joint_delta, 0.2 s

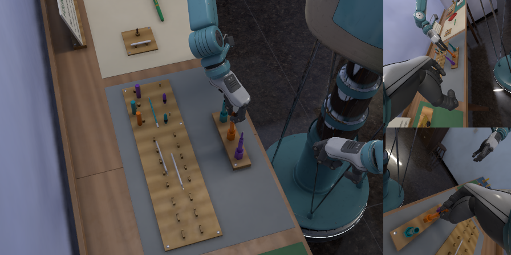R joints 44 52 -76 94 90 -41 -54, 378 -198 125, 1 -1 -100, 19 98 -1, 1, tips 14 37 124, 22 53 126, 4 53 125. L joints 79 37 -108 91 -69 37 126, 421 99 206, 0 0 -100, 0 100 0, 29, tips 16 -17 107, 16 -77 108, 6 -44 75. Torso joints 495. Base. Camera 1018 160 1097, -45 -35 -82, -62 79 0

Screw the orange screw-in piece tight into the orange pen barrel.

R394522586586230559868499t502511496i499492497m500498499 L500500499500499499501501t500501500i500500500m500500499 B500500500
